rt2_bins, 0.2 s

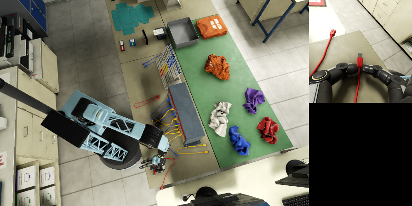R -60 -568 24, -72 -3 -69, -20 97 15, 6, tips 0 -17 159, 30 126 155, 0 12 161, -30 126 155. Camera -26 -639 1659, 30 22 -93, 48 -88 -5

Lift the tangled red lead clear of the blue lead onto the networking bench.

0 126 128 124 128 128 128 255 128 128 128 128 128 128 128 128 128 128 128 128
